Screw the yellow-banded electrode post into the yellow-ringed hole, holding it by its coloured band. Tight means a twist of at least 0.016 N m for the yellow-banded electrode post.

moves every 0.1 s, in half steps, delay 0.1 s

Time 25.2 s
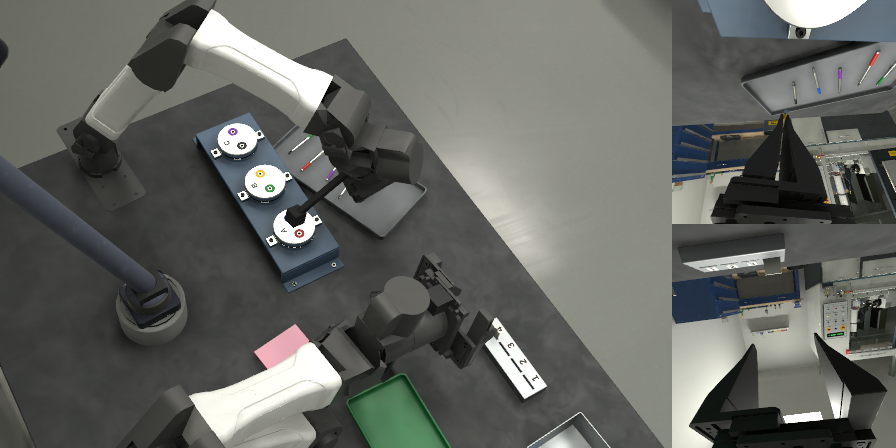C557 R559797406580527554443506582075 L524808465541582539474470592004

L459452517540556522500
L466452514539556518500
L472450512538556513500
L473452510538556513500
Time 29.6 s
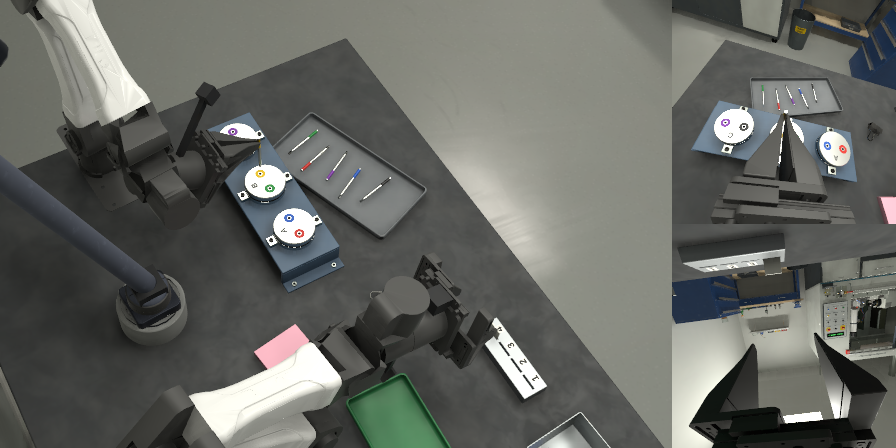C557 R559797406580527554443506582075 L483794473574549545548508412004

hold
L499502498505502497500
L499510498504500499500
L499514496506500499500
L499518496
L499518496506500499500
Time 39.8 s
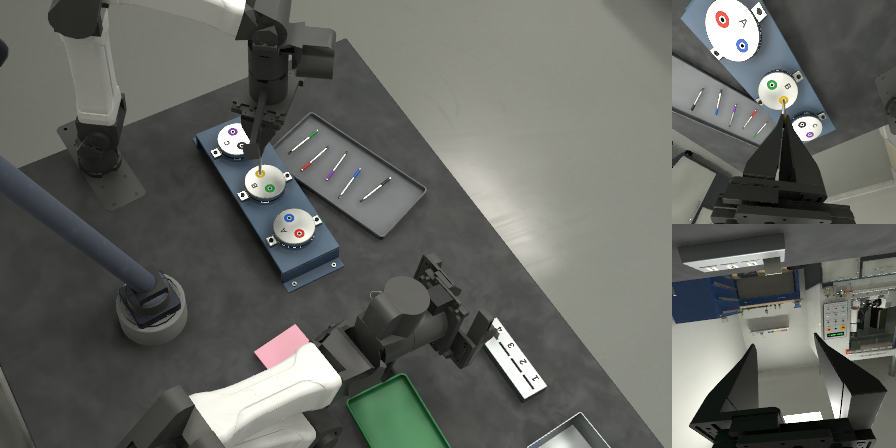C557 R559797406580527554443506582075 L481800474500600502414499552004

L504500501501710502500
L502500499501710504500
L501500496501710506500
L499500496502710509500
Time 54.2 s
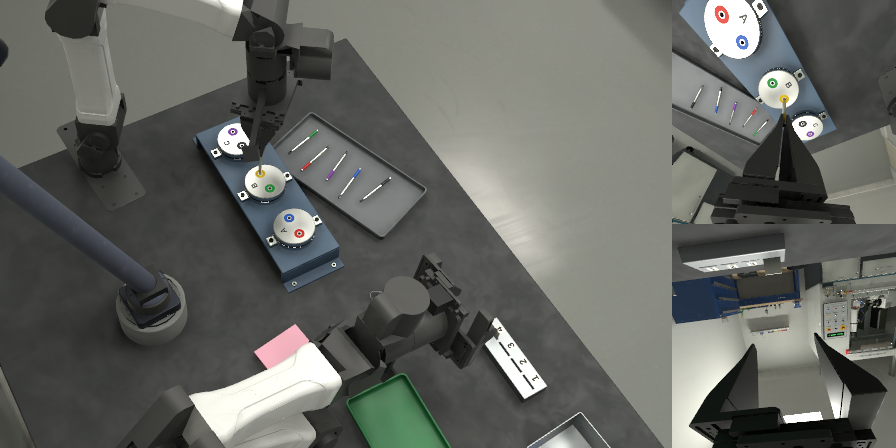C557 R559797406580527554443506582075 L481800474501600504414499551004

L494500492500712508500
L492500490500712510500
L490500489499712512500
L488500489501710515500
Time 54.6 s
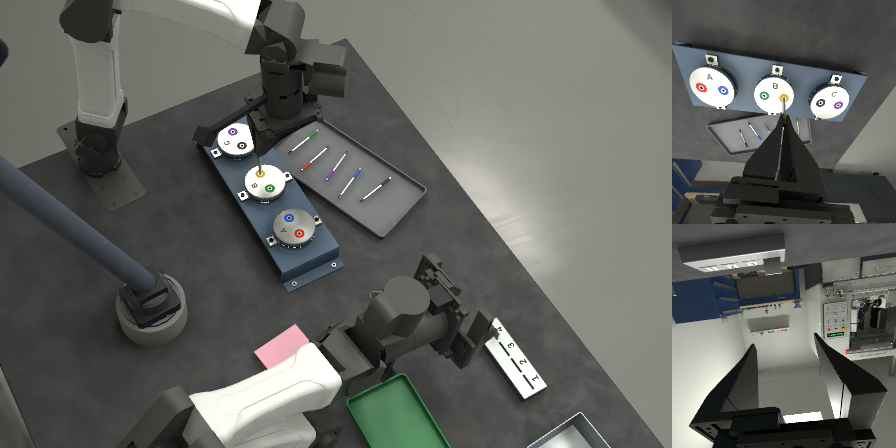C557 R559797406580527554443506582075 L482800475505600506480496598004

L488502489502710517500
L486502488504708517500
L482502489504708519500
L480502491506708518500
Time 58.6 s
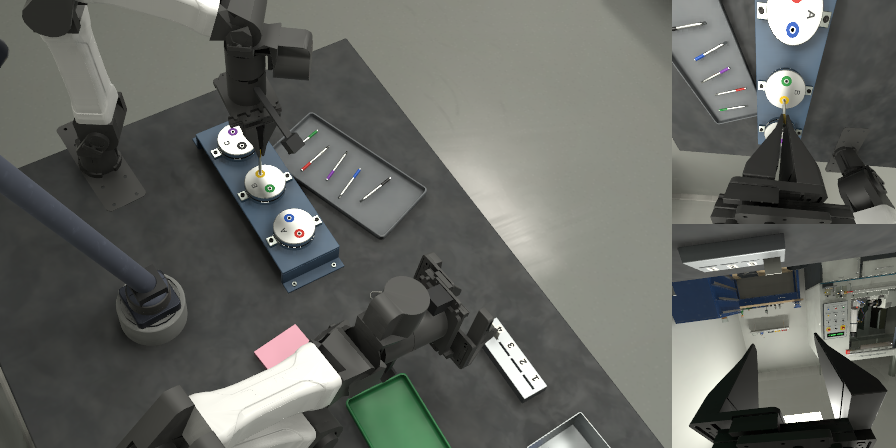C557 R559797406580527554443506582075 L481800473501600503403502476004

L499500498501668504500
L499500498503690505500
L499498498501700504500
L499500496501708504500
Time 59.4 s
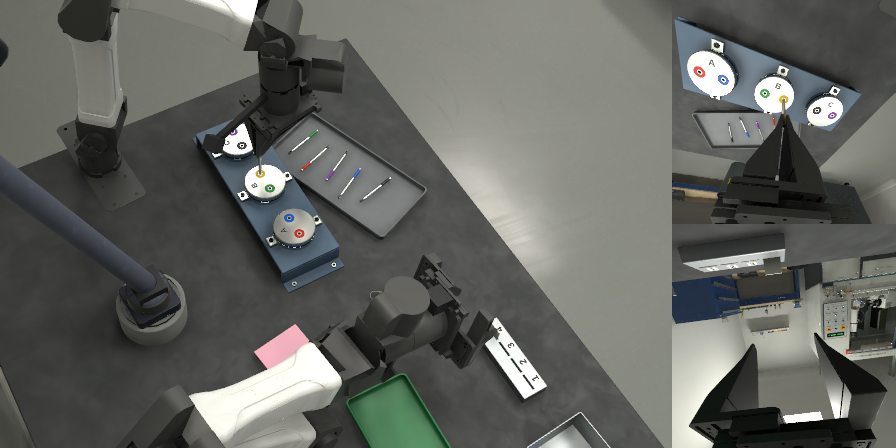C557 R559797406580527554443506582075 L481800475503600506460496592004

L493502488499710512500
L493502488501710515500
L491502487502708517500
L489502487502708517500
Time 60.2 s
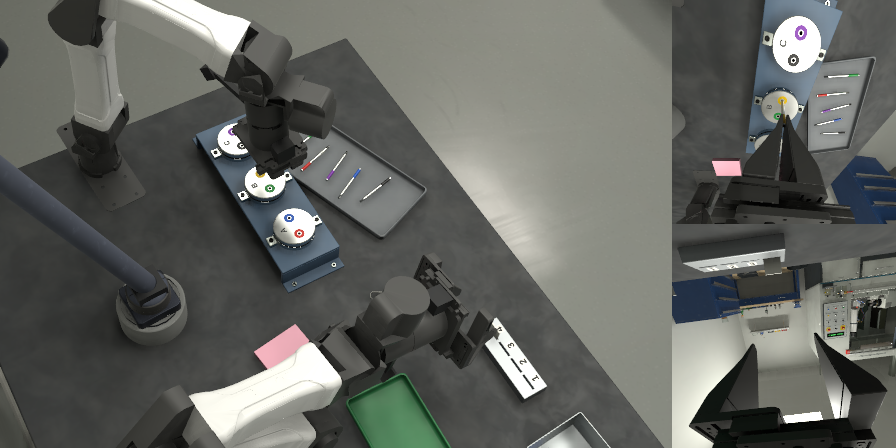C557 R559797406580527554443506582075 L483800474507600504595493530004

L479504493506700516500
L479504493506660516500
L479504495505608514516
L478504497503528511500
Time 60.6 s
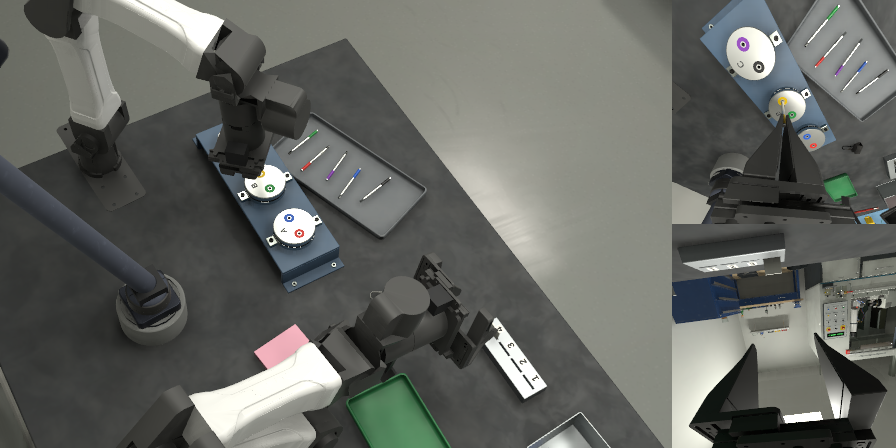C557 R559797406580527554443506582075 L484800473507600502589495455005

L478506497500452508500
L484504498497390503500
L488504497496346501500
L488504497496318501500
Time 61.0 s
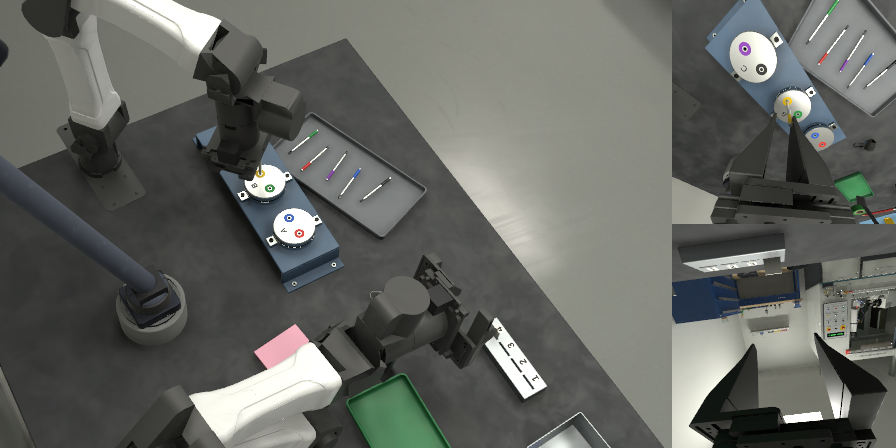C557 R559797406580527554443506582075 L482800473504600502591497459020

L488504499494304501500
L486500499494296499500
L485500501494292499500
L486500497494290499500
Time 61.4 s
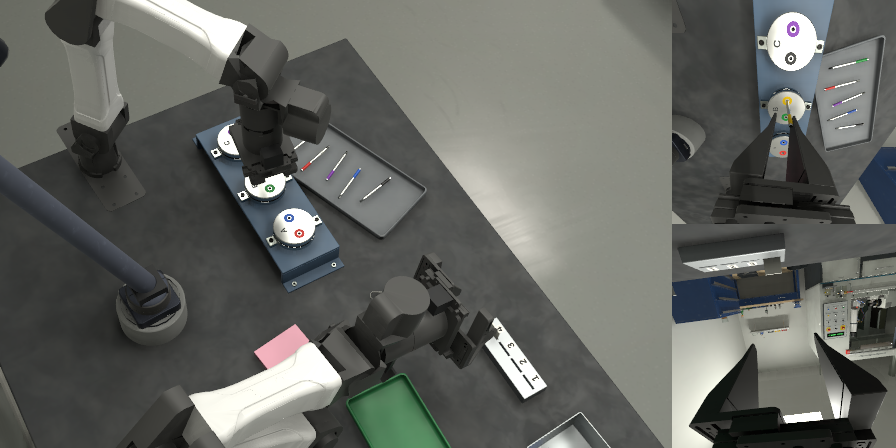C557 R559797406580527554443506582075 L482800474503600503595496532020

L487498493494292499500
L490498489495292497500
L493498488495292497500
L497498487495292497500
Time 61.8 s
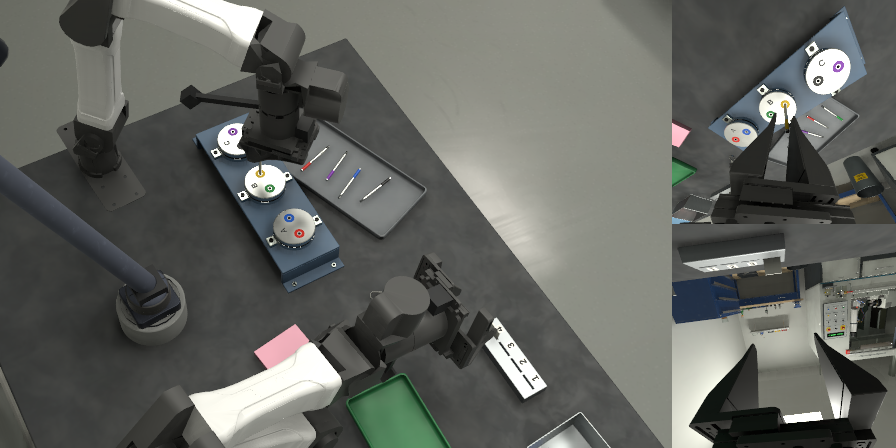C557 R559797406580527554443506582075 L481800475503600503539496592020

L499498485495292497500
L501498486493292494500
L497498487493292494500
L495496488493294494500
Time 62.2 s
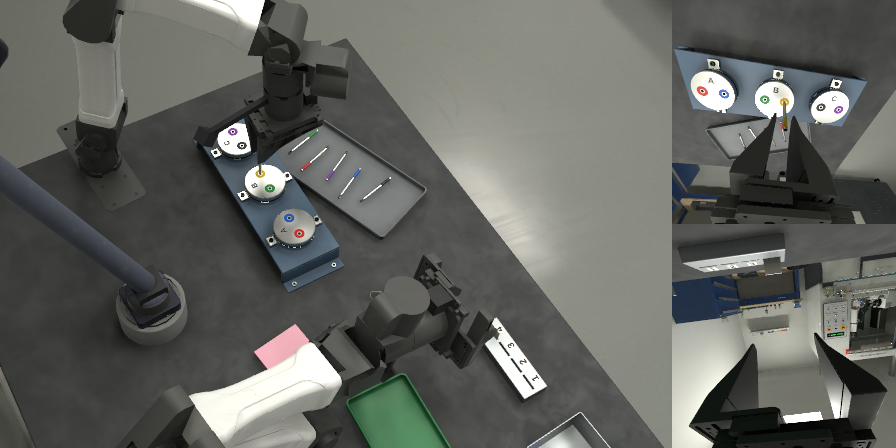C557 R559797406580527554443506582075 L481801475501600504459497591020

L501494488494292492500
L507494489494292492500
L508496492494298492500
L509498496495336495500
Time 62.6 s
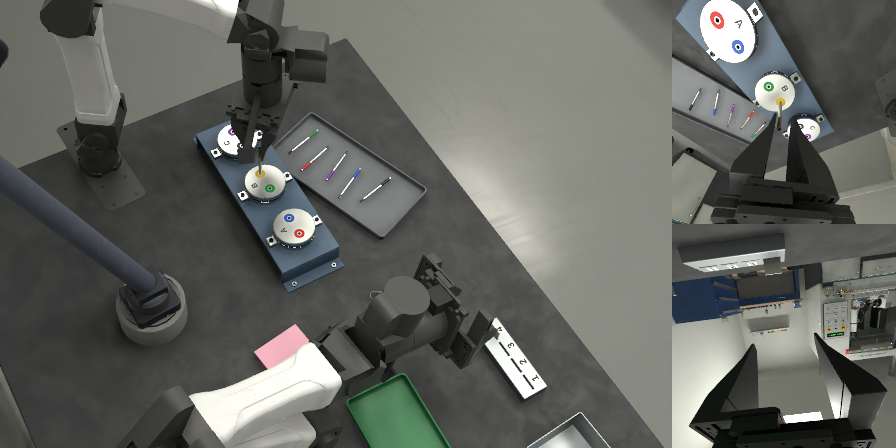C557 R559797406580527554443506582075 L479801473501600503405500532020

hold
L508498500497424497500
hold
hold
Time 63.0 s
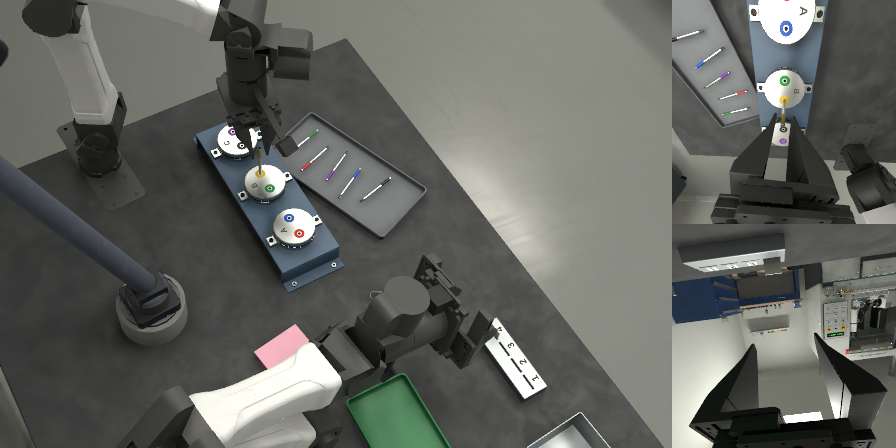C557 R559797406580527554443506582075 L481800473502600503402503479020

hold
L494498499498538501480
L494498499500586502500
L495498497501634504500
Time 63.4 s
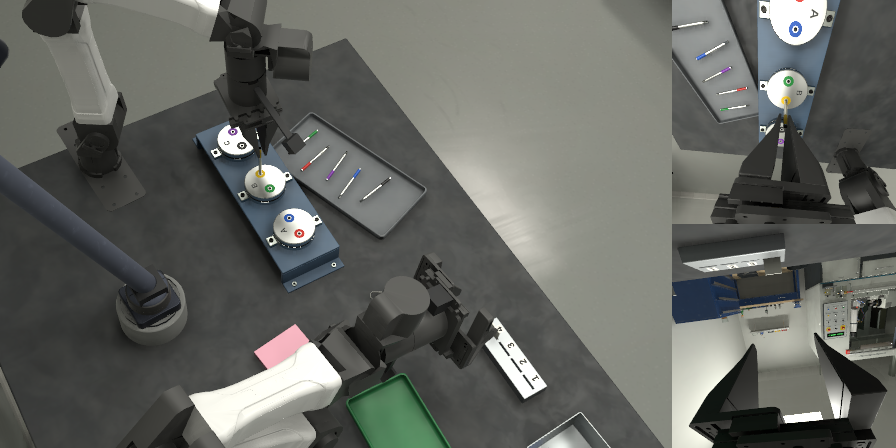C557 R559797406580527554443506582075 L481801473501600503403502475005

L497498497501670504500
L497498495501690506500
L497498497501700506500
L497498495499706506500
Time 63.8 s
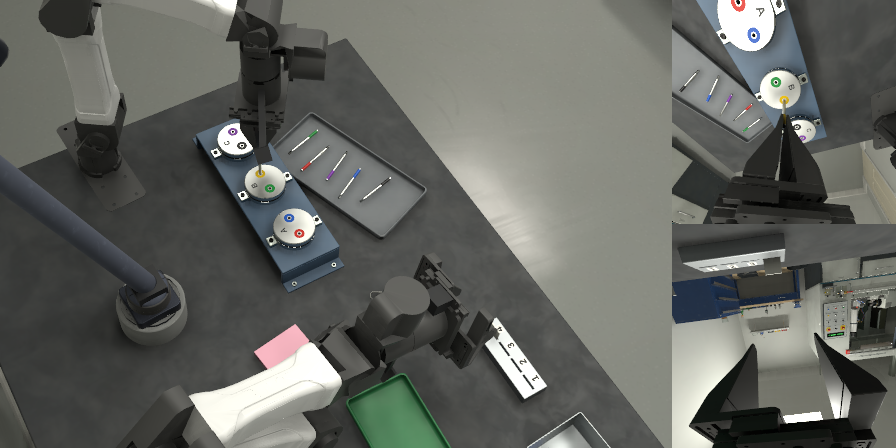C557 R559797406580527554443506582075 L481800474501600504406500533004

L498498493499710506500
L496500491498712508500
L494500490500712510500
L495500488500712510500
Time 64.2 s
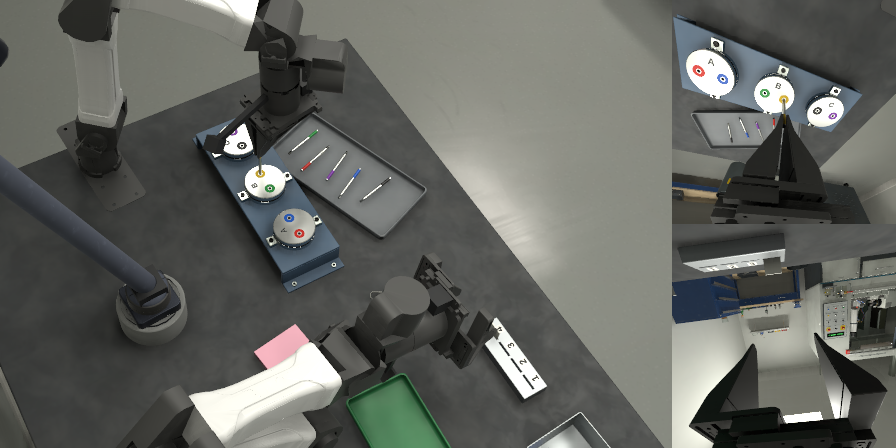C557 R559797406580527554443506582075 L481800475503600505450497587004

L493500488499712512500
L491500487501710515500
L489500487502710517500
L486502488504708517500
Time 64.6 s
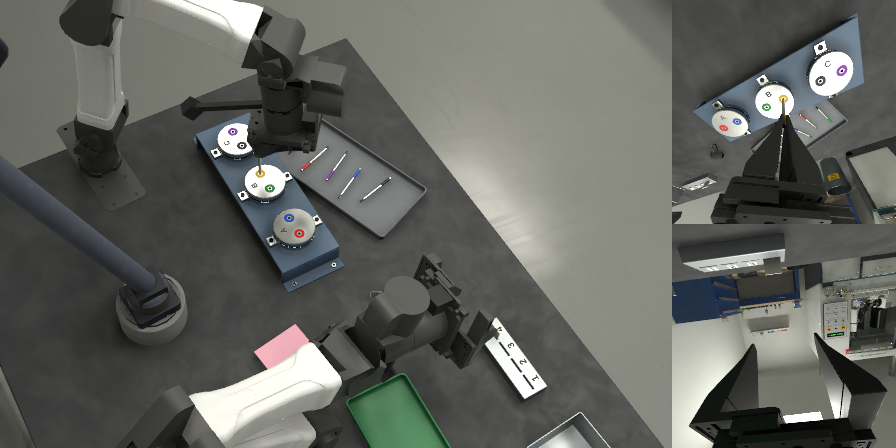C557 R559797406580527554443506582075 L483800475506600505541493591004

L482502489504708517500
L480502491504708515500
L480502491504708515500
L479502493506708516500
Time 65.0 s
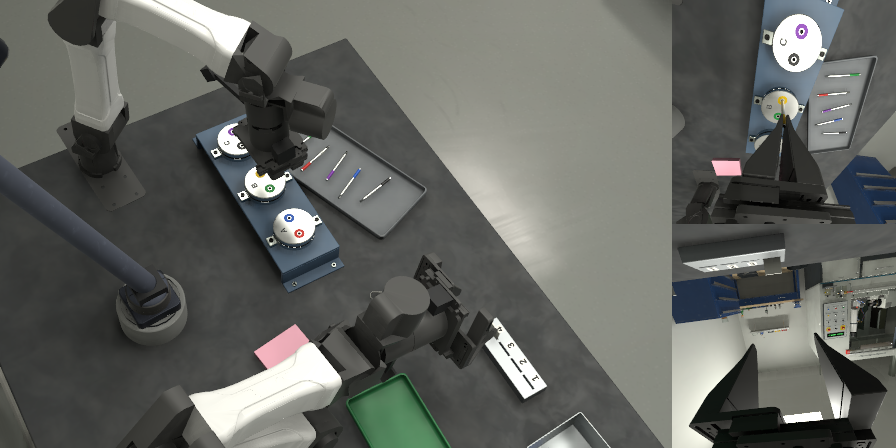C557 R559797406580527554443506582075 L483800474507600504595493530004

L479502495506700516500
L476502496506660516500
L478502497505608514516
L478502499503528511500
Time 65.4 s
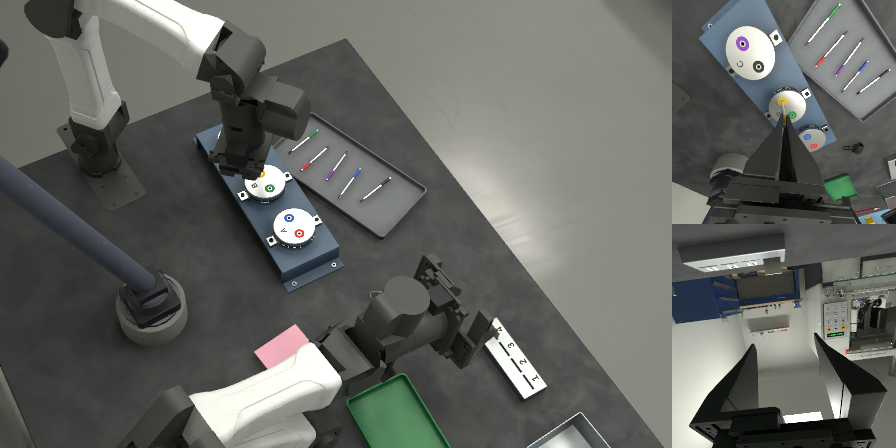C557 R559797406580527554443506582075 L484800473506600501589495455005

L480502499500452508500
L484502498497390503500
L488502497496346501500
L488502497496318501500
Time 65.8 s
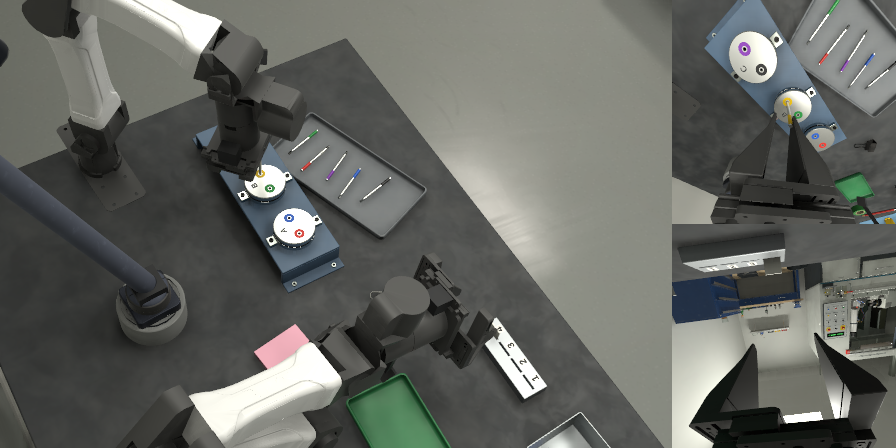C557 R559797406580527554443506582075 L482800474504600502591497459020

L486500497494304499500
L486500497494296499500
L486498499494292499500
L484498496494290499500
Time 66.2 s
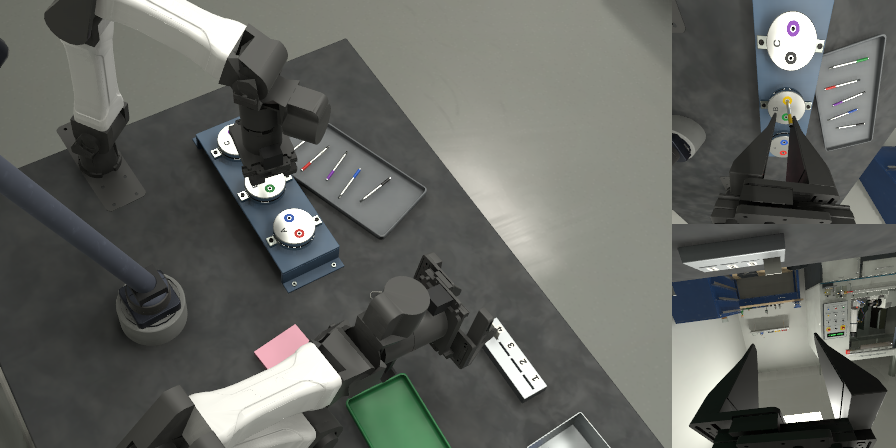C557 R559797406580527554443506582075 L482800474504600502595496532020

L485498494494290499500
L488498491494292499500
L493498488494292499500
L499498487494292499500
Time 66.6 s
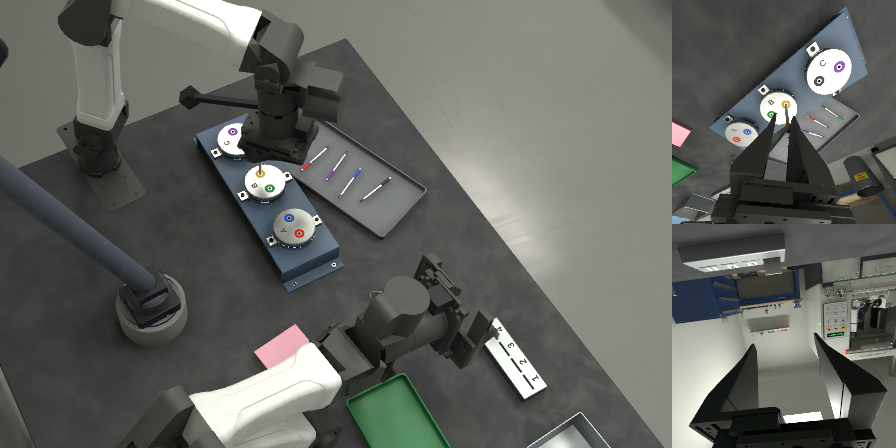C557 R559797406580527554443506582075 L481800475503600503539496592020

L501498486495292497500
L503498486495292497500
L501498486495292497500
L497496489493292494500
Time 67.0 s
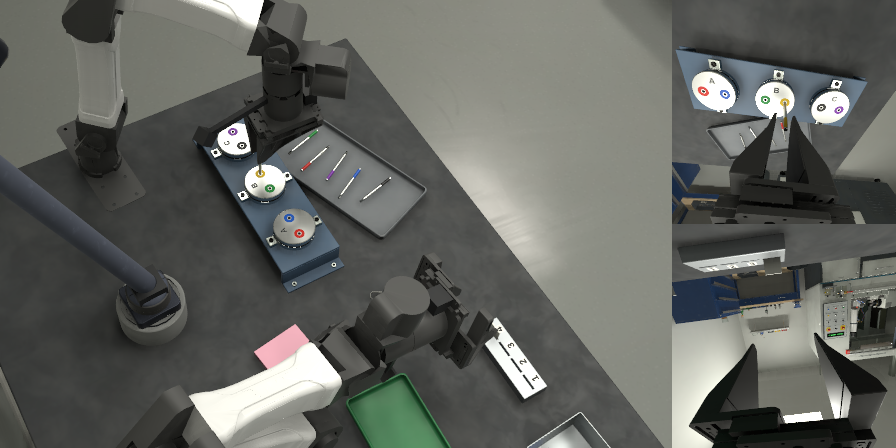C557 R559797406580527554443506582075 L481801474502600503459498591020

L498494491494292492500
L502492492494292492500
L505494495494300492500
L509496496495338495500
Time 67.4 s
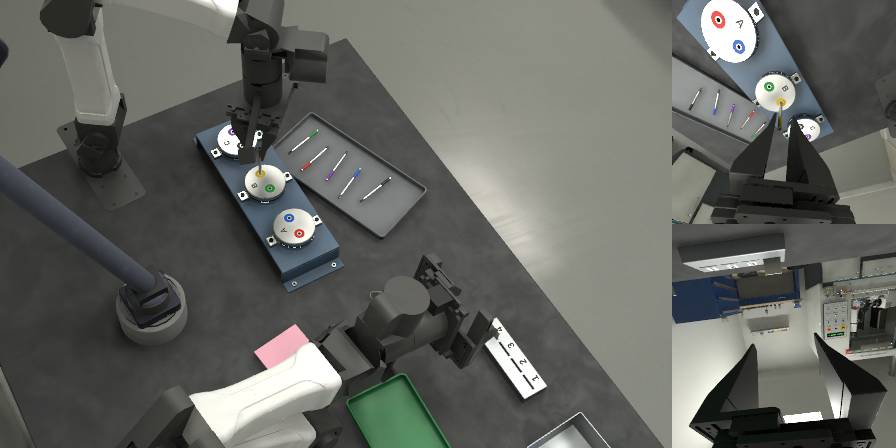C557 R559797406580527554443506582075 L480801473502600503405501532020

L508498500495382497500
L506500501496424499500
hold
L498500500
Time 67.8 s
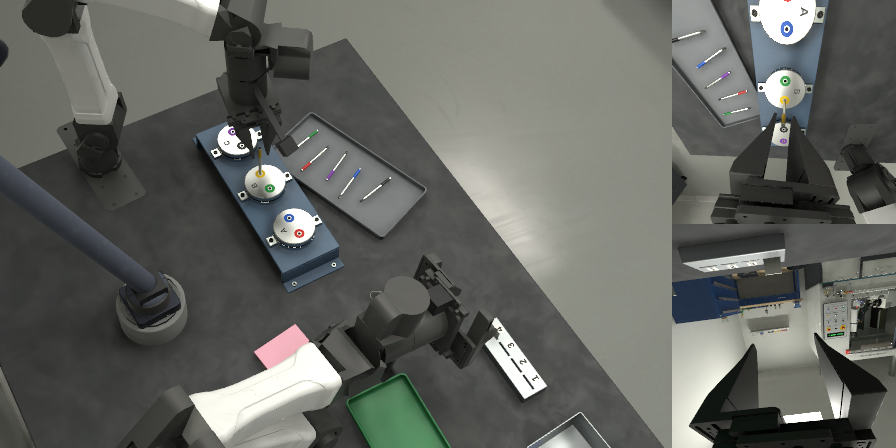C557 R559797406580527554443506582075 L481800473502600503402503479020

hold
L494500499498500501480
L493500496500540502500
L493500496499588504500
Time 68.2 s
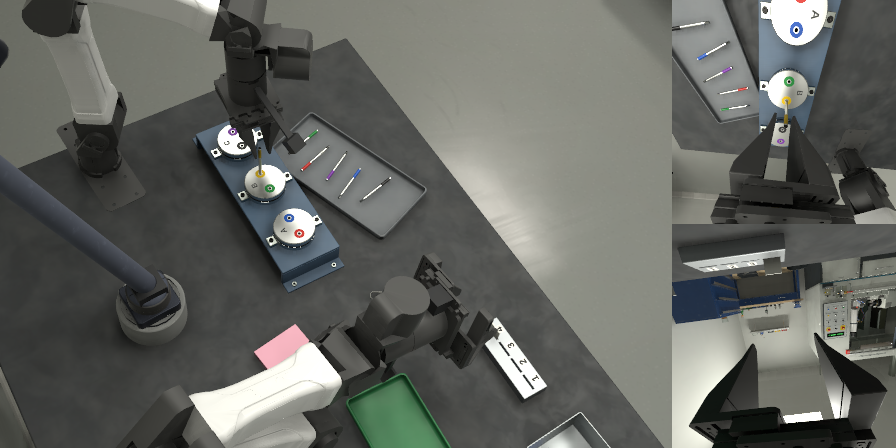C557 R559797406580527554443506582075 L482800474502600503404503473020

L497500497501632502500
L499500498501668504500
L499498498501688506500
L499500498501700506500
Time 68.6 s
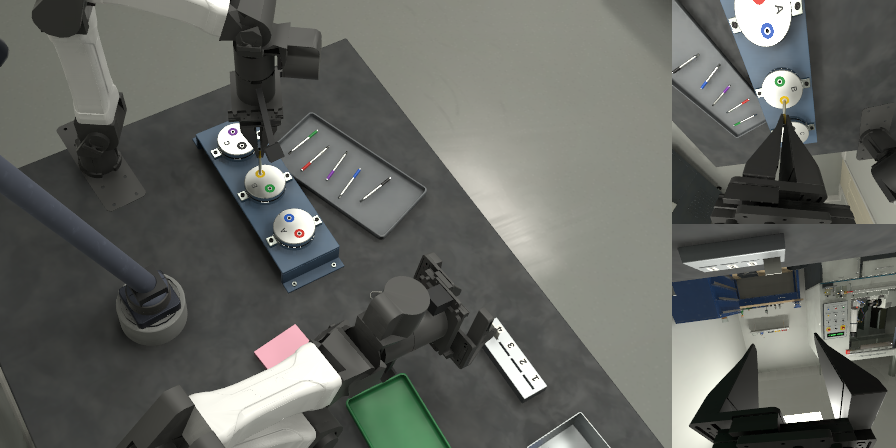C557 R559797406580527554443506582075 L481800474502600504401501515004

L497500495501706506500
L498500493501710506500
L496500491501712506500
L497500489500712508500
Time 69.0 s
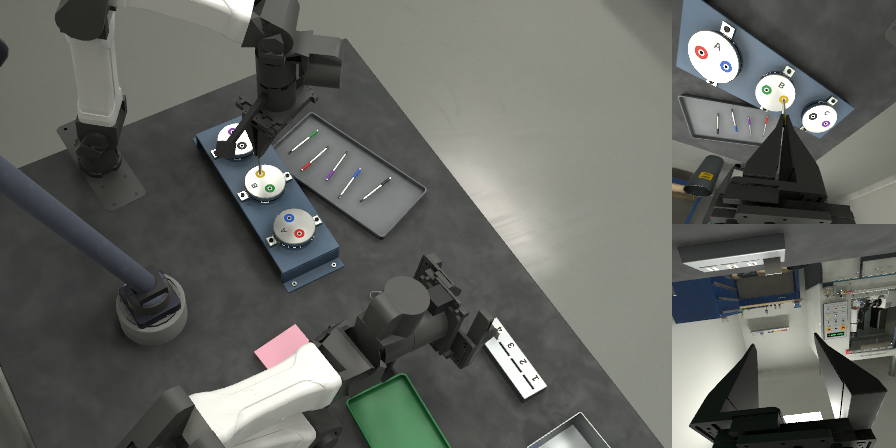C557 R559797406580527554443506582075 L481800474502600505433498575004

L495502488499712512500
L493502488499712514500
L493502488501710515500
L491502487502710517500
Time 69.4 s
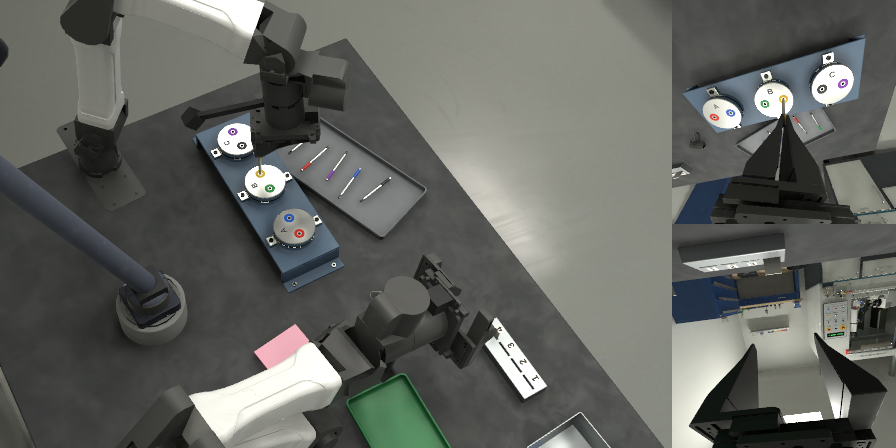C557 R559797406580527554443506582075 L482800475506600505522494597004

L487502487502708517500
L484502488504708517500
L482502489504708515500
L480502489504708515500
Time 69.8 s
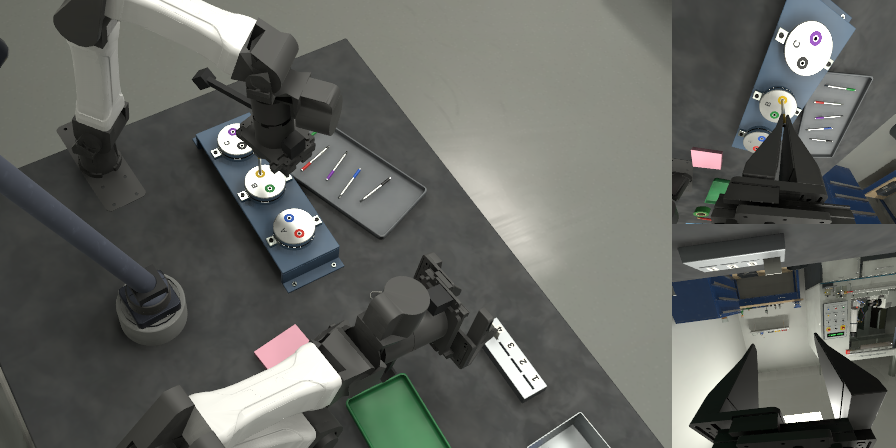C557 R559797406580527554443506582075 L483800474506600504587493549004

L479502493504708515500
L479502495506700516500
L477502494506662516500
L476502496505608514516
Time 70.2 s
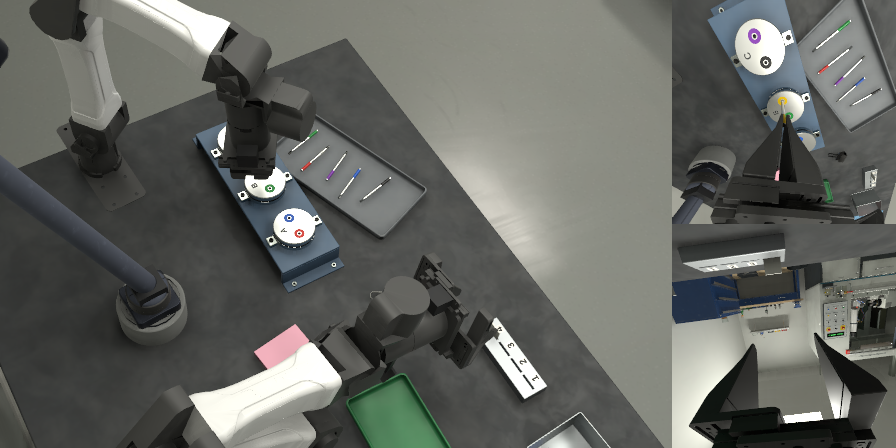C557 R559797406580527554443506582075 L483800474507600502598494479004

L478504499503528511500
L478504499500450508500
L482504500497390503500
L486504497496346501500
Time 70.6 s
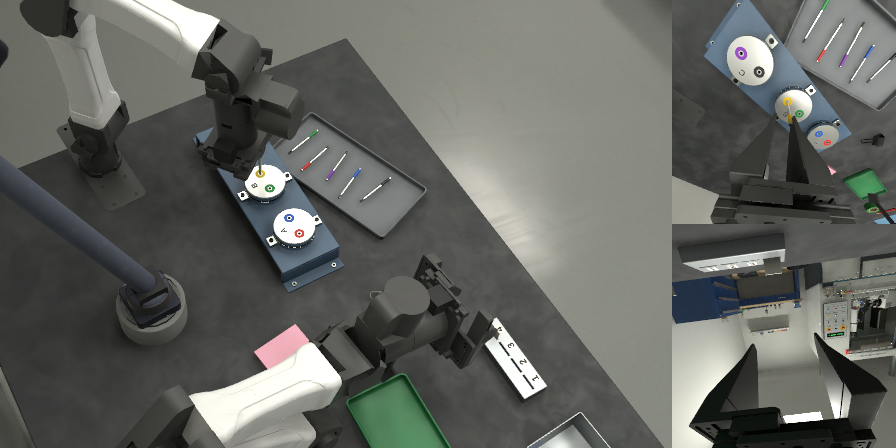C557 R559797406580527554443506582075 L482800474504600502584498446020

L488504497496318501500
L486502499496304501500
L486500499494296499500
L484500500494292499500
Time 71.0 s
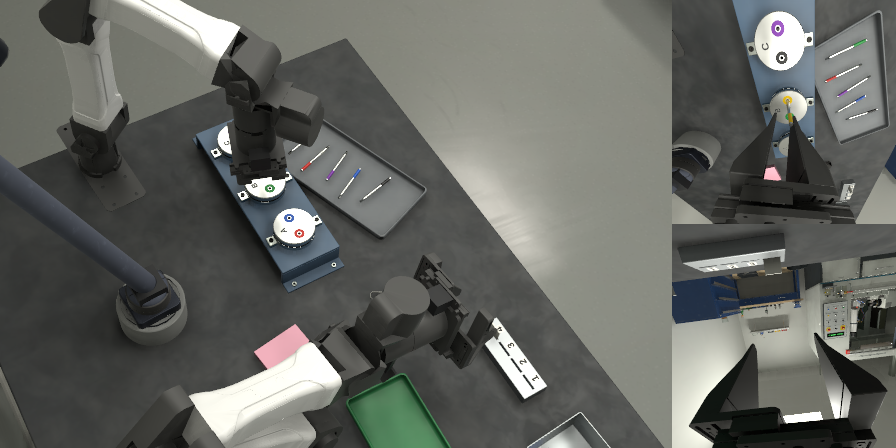C557 R559797406580527554443506582075 L483800473504600503599496512020

L484498498494292499500
L485498494494292499500
L488498491494292499500
L493498488494292499500
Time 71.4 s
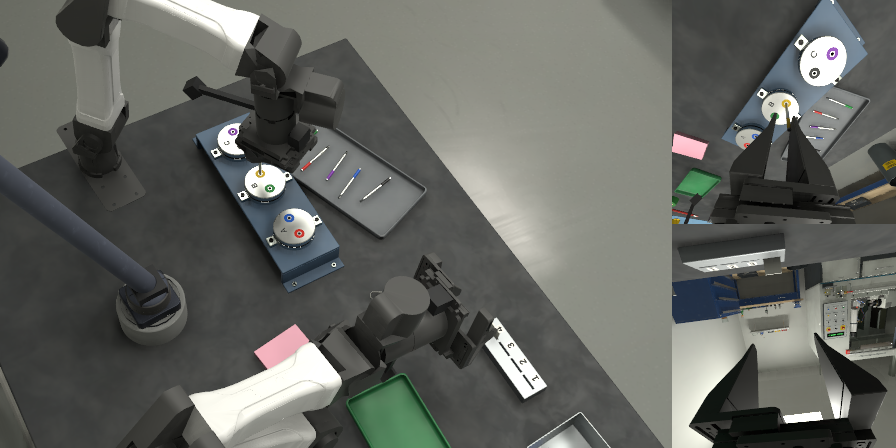C557 R559797406580527554443506582075 L481800475504600503566495575020

L497498487494292499500
L501498486493292496500
L503498486493292496500
L501498486493292494500
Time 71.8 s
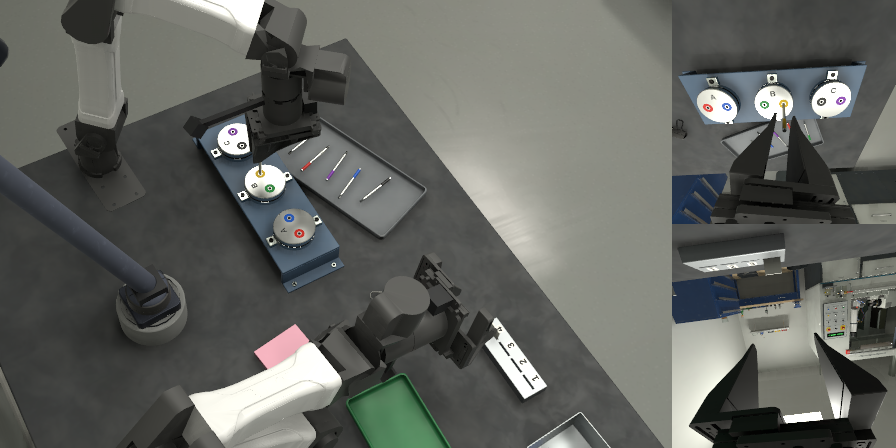C557 R559797406580527554443506582075 L481801475502600504479497598020

L497496487493292494500
L499494487494292492500
L505494489494292492500
L508494494494298492500
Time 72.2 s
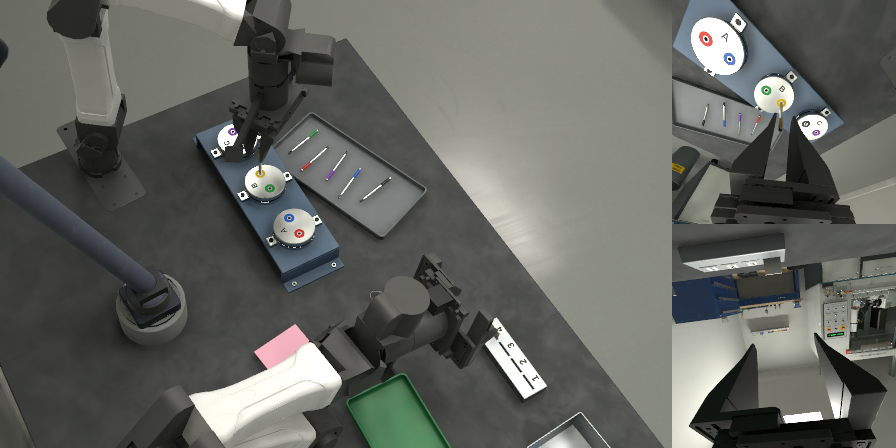C557 R559797406580527554443506582075 L480801474502600504414499551020

L509496496495336495500
L510498500495380497500
hold
hold
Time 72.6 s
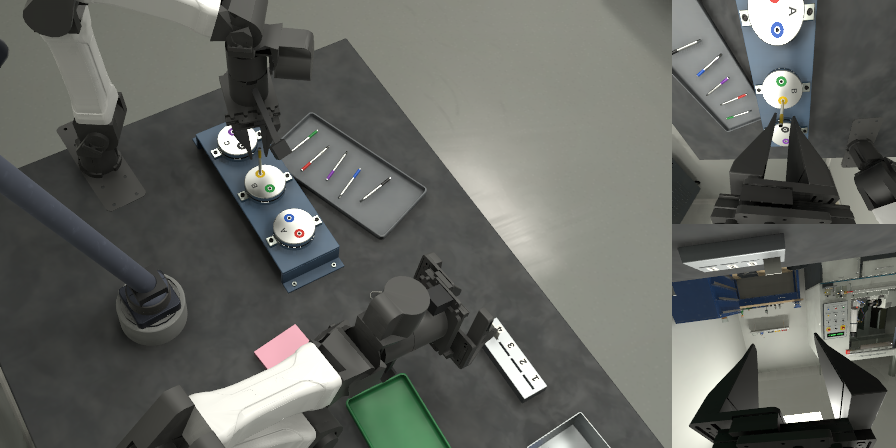C557 R559797406580527554443506582075 L481800473503600503401503486020

L498500500
hold
L494498499498498501480
L492498498500540502500
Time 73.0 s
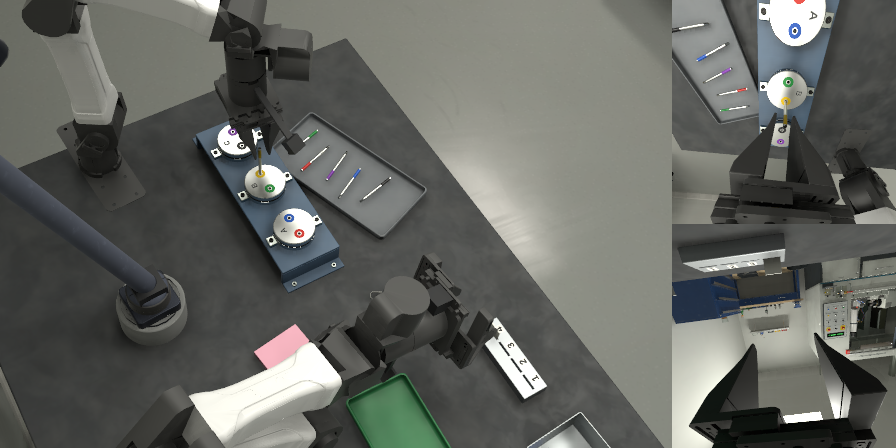C557 R559797406580527554443506582075 L482800473502600503404503474020

L494498499500588502500
L497498497501634502500
L499498498503668505500
L499500498503690505500
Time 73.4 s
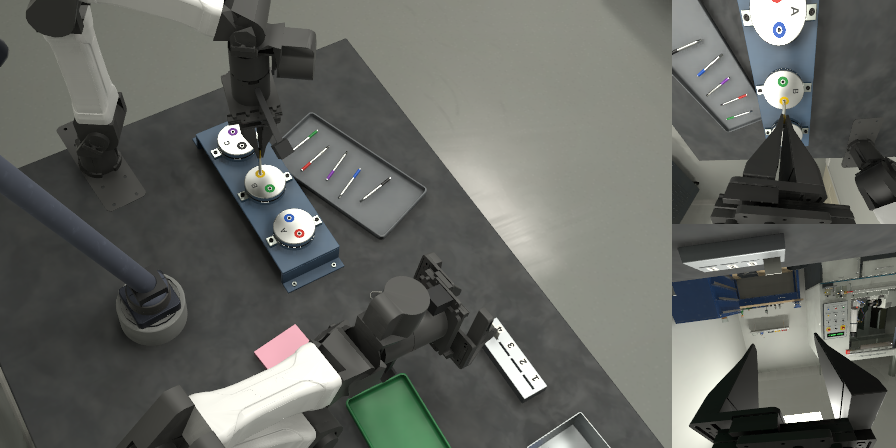C557 R559797406580527554443506582075 L481800473502600503400502498004

L499500498501700504500
L499500498501706504500
L497500495501710506500
L498500493501712506500
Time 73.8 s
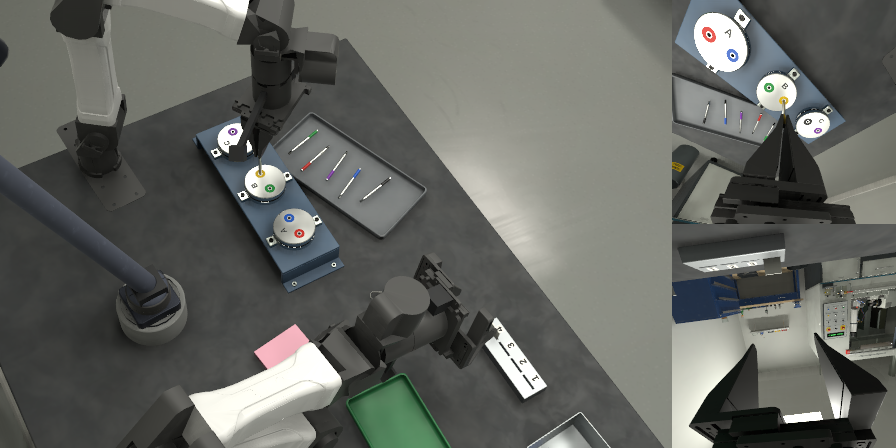C557 R559797406580527554443506582075 L481800474502600504426498567004

L496500491500712508500
L496500491500712510500
L495502488499710512500
L493502488501710515500
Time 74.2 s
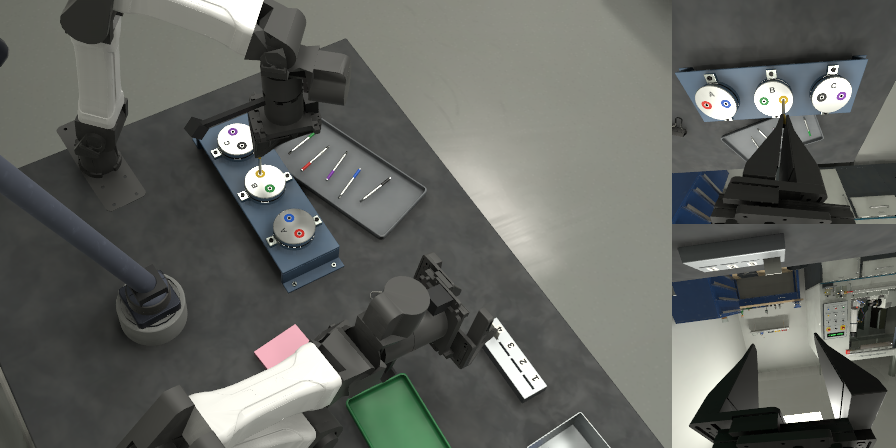C557 R559797406580527554443506582075 L482800475505600506490495599004

L491502487502708517500
L489502487504708517500
L484502488504708517500
L482502488503708515500
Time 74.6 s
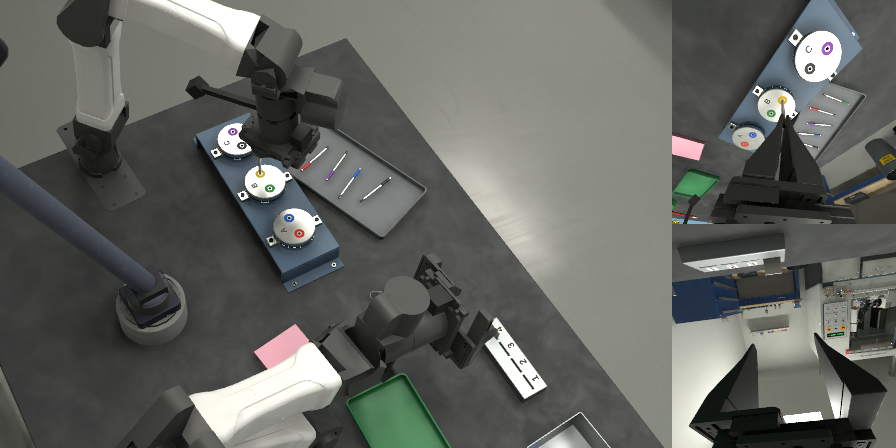C557 R559797406580527554443506582075 L483800475506600505574493566004

L480504489503708515500
L480504489504708515500
L480504491506702516500
L479504493506662516500
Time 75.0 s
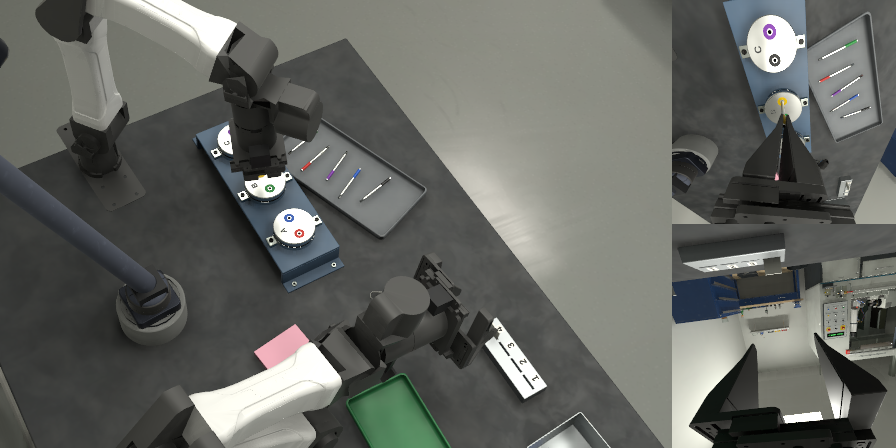C557 R559797406580527554443506582075 L483800474507600503599493490004

L477504494505610514516
L476504496501528513500
L478504497500452510500
L484502496497390503500
